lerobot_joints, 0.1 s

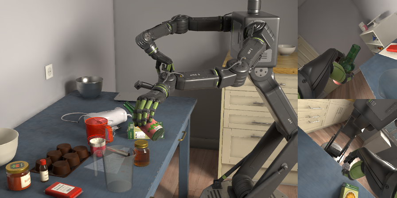R joints 91 6 -102 57 127 -103 -124, 455 -25 240, -1 0 -100, -100 8 1, 20, tips 16 27 125, 23 62 126, 7 62 125, -10 43 56, -22 42 51. L joints 54 54 -39 48 -6 -51 75, 586 744 267, 25 53 -81, -36 -73 -59, 32, tips 16 -19 124, 21 -63 125, 4 -69 125, -12 -73 121, -27 -69 109. Torso joints 452. Camera 588 2037 753, -2 -96 -29, -100 3 -1
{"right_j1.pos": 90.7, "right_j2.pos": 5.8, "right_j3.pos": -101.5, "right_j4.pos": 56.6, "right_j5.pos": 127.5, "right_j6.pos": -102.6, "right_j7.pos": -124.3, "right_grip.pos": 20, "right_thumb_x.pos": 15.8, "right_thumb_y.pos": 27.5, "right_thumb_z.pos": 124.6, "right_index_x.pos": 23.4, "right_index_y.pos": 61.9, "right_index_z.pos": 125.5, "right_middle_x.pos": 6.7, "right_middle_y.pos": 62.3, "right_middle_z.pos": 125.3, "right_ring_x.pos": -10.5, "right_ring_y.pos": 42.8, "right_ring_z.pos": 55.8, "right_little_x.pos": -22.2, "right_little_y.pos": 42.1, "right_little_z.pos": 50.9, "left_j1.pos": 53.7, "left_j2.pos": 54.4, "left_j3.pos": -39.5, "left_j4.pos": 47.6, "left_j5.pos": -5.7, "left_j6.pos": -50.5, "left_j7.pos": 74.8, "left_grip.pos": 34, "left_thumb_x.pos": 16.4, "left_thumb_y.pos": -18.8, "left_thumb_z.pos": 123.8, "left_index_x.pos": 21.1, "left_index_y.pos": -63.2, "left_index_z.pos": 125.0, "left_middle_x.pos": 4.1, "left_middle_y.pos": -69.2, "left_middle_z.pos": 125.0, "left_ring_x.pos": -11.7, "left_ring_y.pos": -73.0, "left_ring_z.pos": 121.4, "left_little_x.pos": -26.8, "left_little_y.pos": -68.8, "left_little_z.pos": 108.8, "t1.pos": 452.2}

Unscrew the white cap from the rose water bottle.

{"right_j1.pos": 90.9, "right_j2.pos": 6.0, "right_j3.pos": -101.0, "right_j4.pos": 56.9, "right_j5.pos": 127.4, "right_j6.pos": -103.0, "right_j7.pos": -123.9, "right_grip.pos": 5, "right_thumb_x.pos": 17.3, "right_thumb_y.pos": 49.4, "right_thumb_z.pos": 117.6, "right_index_x.pos": 21.5, "right_index_y.pos": 50.7, "right_index_z.pos": 121.8, "right_middle_x.pos": 5.9, "right_middle_y.pos": 51.9, "right_middle_z.pos": 120.8, "right_ring_x.pos": -10.2, "right_ring_y.pos": 42.2, "right_ring_z.pos": 56.1, "right_little_x.pos": -21.8, "right_little_y.pos": 42.1, "right_little_z.pos": 50.8, "left_j1.pos": 55.1, "left_j2.pos": 55.4, "left_j3.pos": -42.2, "left_j4.pos": 48.4, "left_j5.pos": -3.8, "left_j6.pos": -51.3, "left_j7.pos": 74.9, "left_grip.pos": 18, "left_thumb_x.pos": 15.5, "left_thumb_y.pos": -59.8, "left_thumb_z.pos": 109.8, "left_index_x.pos": 20.1, "left_index_y.pos": -44.6, "left_index_z.pos": 118.7, "left_middle_x.pos": 4.4, "left_middle_y.pos": -57.2, "left_middle_z.pos": 120.9, "left_ring_x.pos": -11.1, "left_ring_y.pos": -67.1, "left_ring_z.pos": 120.2, "left_little_x.pos": -24.3, "left_little_y.pos": -65.8, "left_little_z.pos": 108.1, "t1.pos": 433.5}
